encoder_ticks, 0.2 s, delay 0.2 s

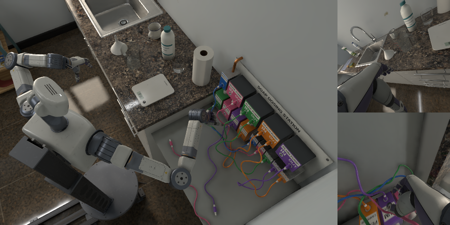R joints 16 70 -10 100 47 -73 -76, 531 -590 102, 37 -81 -46, 37 58 -73, 17, tips 15 25 124, 15 71 125, 6 43 74, -10 40 66, -21 39 59. L joints 93 60 -60 140 79 -102 75, 402 198 272, 0 0 -100, -100 0 0, 96, tips 15 12 123, 21 -106 124, 4 -106 125, -13 -107 122, -28 -104 102. Torso joints 633. Base. Camera -152 -688 1375, 42 26 -87, 47 -88 -4
2232,2847,1936,3188,2582,1214,1184,17,15,25,124,15,71,125,6,43,74,-10,40,66,-21,39,59,3106,2729,1368,3640,2952,882,2897,96,15,12,123,21,-106,124,4,-106,125,-13,-107,122,-28,-104,102,633,0,0,2048

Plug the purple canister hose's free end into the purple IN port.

1971,2898,2206,3387,2622,1153,1354,16,15,25,125,15,69,125,6,43,74,-10,40,66,-21,39,60,3105,2728,1367,3640,2950,883,2897,96,15,12,123,21,-106,124,4,-106,125,-13,-107,122,-28,-104,102,633,0,0,2048
